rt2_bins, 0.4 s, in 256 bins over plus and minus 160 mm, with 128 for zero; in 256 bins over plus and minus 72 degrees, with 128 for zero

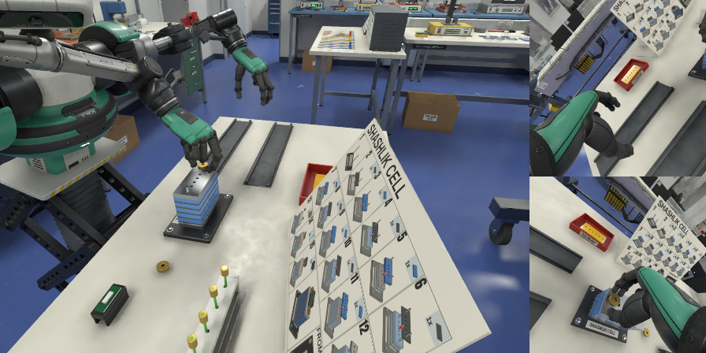R 415 21 122, 0 -1 -100, 100 4 0, 29, tips 15 25 124, 24 69 125, 6 69 126, -10 40 65, -22 40 57. L 415 322 183, 0 -1 -100, -98 21 0, 77, tips 15 -1 124, 24 -93 125, 7 -93 126, -10 -40 66, -22 -39 59. Base. Camera 776 -516 496, -30 78 -54, 93 36 0

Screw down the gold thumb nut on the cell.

0 128 127 128 129 128 202 177 128 128 128 128 128 128 128 128 128 128 128 128 128 128 129 128 128 128 128 128 128 51 128 128 128 128 128 128 128 128 128 128 128 128 128 128 128 128 128 128
